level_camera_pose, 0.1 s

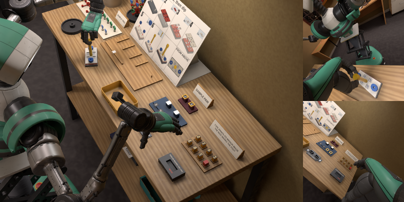R 32 1030 769, 0 100 0, 79 0 61, 96, tips 15 -12 123, 21 106 124, 4 106 125, -13 107 122, -28 104 102. L -263 1179 1413, 0 100 1, 41 -1 91, 12, tips 14 -31 124, 24 -60 126, 6 -56 124, -10 -43 56, -22 -42 51. Base. Camera 1292, 1 75 67, 100 -1 0
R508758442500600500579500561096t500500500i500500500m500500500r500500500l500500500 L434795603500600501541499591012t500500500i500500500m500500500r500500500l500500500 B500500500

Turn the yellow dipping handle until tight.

R508758443 L434796603499600501573501568000t503485496i498511496m500501500
